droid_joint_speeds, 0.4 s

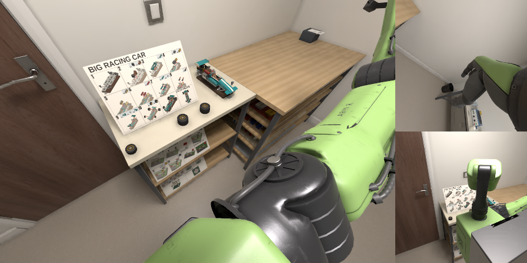R joints 43 94 42 -94 24, 66 -856 359, -54 -8 -84, -28 -92 27, 45, tips 15 5 125, 15 88 126, 6 43 74, -10 40 66. Torso joints 595. Base. Head -38 52. Camera 109 -47 543, 48 -38 -79, -61 -79 0

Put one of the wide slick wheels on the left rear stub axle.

[-0.20, -0.11, 0.16, 0.42, -0.19, 0.53, 0.000, 0.000, 0.000, 0.000, 0.000, 0.000, 0.000, 0.000, 0.000, 0.000, 0.000, 0.000, 0.000, 0.000, 0.000, 0.000, 0.00, 0.00]
